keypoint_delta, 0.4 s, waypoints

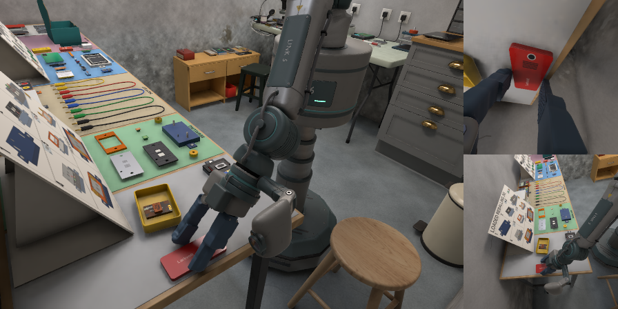R -37 426 306, -47 77 -44, 59 -10 -80, 51. Base. Camera 1249, 3 56 83, 100 -5 0

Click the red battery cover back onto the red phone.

R499502501503501496498501503 B500500500
